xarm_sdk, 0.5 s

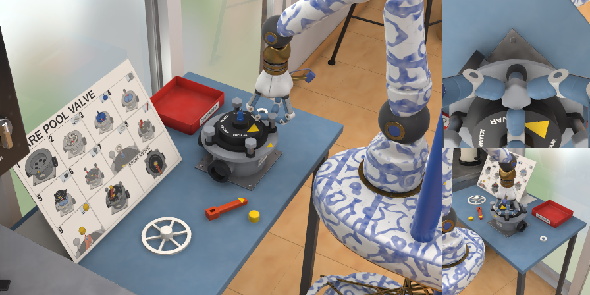R 381 0 128, 0 0 -100, -18 98 0, 24, tips 0 -20 132, 17 9 132, -17 9 132. Base. Camera -188 1262 1195, 38 -66 -64, -87 -49 0
arm.set_servo_cartesian([381.1, 0.2, 128.5, -180.0, 0.0, -169.6])
arm.set_gripper_position(141)
arm.move_thumb(0.0, -20.2, 131.8)
arm.move_index(17.3, 9.5, 132.2)
arm.move_middle(-16.9, 9.5, 131.7)
base.move(0.0, 0.0, 0.0)

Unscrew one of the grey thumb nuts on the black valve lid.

arm.set_servo_cartesian([381.0, 0.3, 129.4, -180.0, 0.0, -109.6])
arm.set_gripper_position(52)
arm.move_thumb(0.0, -14.6, 128.8)
arm.move_index(7.1, 2.9, 125.3)
arm.move_middle(-7.9, 5.3, 126.3)
base.move(0.0, -0.1, 0.0)
